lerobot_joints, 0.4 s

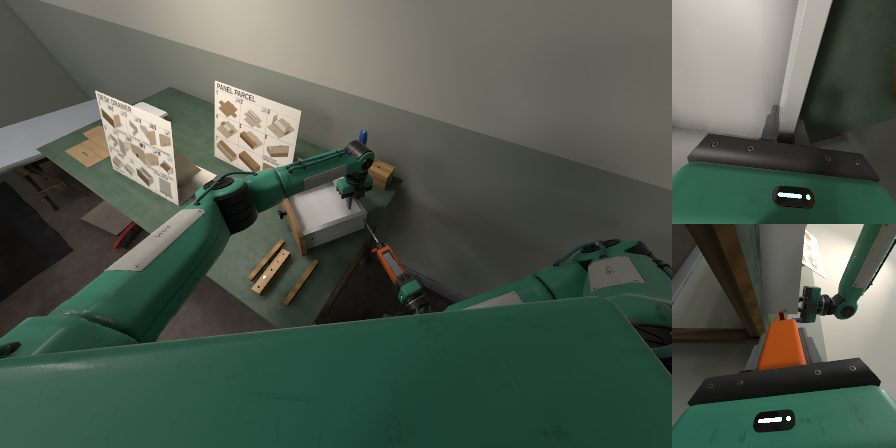R joints 45 54 -123 121 -75 -81 21, 398 -191 56, 94 33 -1, -5 18 98, 42. L joints 68 -6 -86 54 69 -85 79, 633 -117 41, -2 3 -100, 31 -95 -4, 15. Torso joints 671. Base. Head -6 55. Camera 127 -10 670, 56 -5 -83, -10 -100 0
{"right_j1.pos": 44.9, "right_j2.pos": 53.8, "right_j3.pos": -122.5, "right_j4.pos": 121.5, "right_j5.pos": -75.2, "right_j6.pos": -80.9, "right_j7.pos": 20.8, "right_grip.pos": 38, "left_j1.pos": 68.5, "left_j2.pos": -6.1, "left_j3.pos": -85.9, "left_j4.pos": 53.8, "left_j5.pos": 69.1, "left_j6.pos": -84.6, "left_j7.pos": 78.9, "left_grip.pos": 13, "t1.pos": 671.2, "forward.pos": 0.0, "left.pos": 0.0, "turn_left.pos": 0.0, "pan.pos": -5.6, "tilt.pos": 55.5}

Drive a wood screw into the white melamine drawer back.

{"right_j1.pos": 45.3, "right_j2.pos": 53.7, "right_j3.pos": -122.3, "right_j4.pos": 121.4, "right_j5.pos": -74.8, "right_j6.pos": -80.5, "right_j7.pos": 21.0, "right_grip.pos": 29, "left_j1.pos": 68.4, "left_j2.pos": -6.0, "left_j3.pos": -86.0, "left_j4.pos": 54.4, "left_j5.pos": 69.1, "left_j6.pos": -84.5, "left_j7.pos": 79.1, "left_grip.pos": 0, "t1.pos": 671.3, "forward.pos": 0.0, "left.pos": -0.1, "turn_left.pos": 0.0, "pan.pos": -5.6, "tilt.pos": 55.5}
